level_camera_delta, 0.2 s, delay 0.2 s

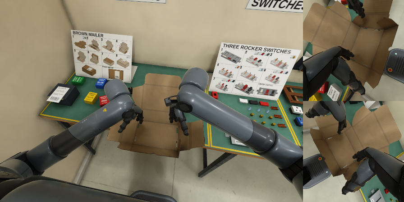R 114 510 273, 15 84 -53, -25 55 80, 96, tips 17 -11 123, 29 103 124, 6 104 124, -18 104 121. L -95 569 307, -29 90 -32, -61 -43 -67, 96, tips 17 13 122, 29 -106 123, 6 -107 125, -18 -107 121. Base. Head 10 52. Camera 1514, 0 79 62, 100 0 0

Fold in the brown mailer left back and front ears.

R446560515485518492500t500500500i500500500m500500501r500500500 L434502514512529488500t500500500i500500500m500500500r500500500 B500500500
